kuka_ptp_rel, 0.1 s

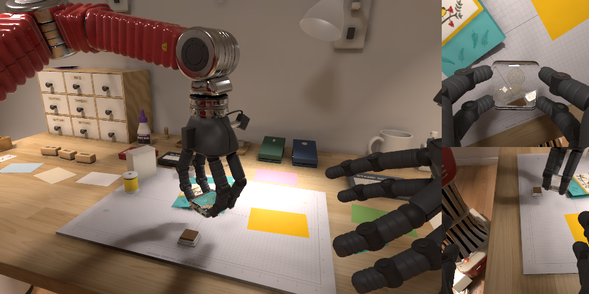R joints 96 10 -49 62 121 -107 21, 553 33 145, -60 60 -53, 71 70 0, 126, tips 18 -74 147, 18 74 147, -18 74 147, -18 -74 147. L joints -28 129 55 117 -67 80 -19, 493 252 66, 1 0 -100, 26 -96 0, 46, tips 18 31 146, 18 -31 146, -18 -31 146, -18 31 146. Torso joints 179. Camera 317 -121 305, 44 83 -33, 89 -46 2

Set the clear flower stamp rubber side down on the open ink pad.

R: PTP_REL {A1 0.27, A2 -0.04, A3 0.07, A4 0.00, A5 0.07, A6 -0.05, A7 0.18}
L: PTP_REL {A1 0.10, A2 -0.45, A3 0.71, A4 2.86, A5 -0.35, A6 -0.35, A7 2.63}
L: GRIP(31.1)
SET_torso({t1 -1.8})
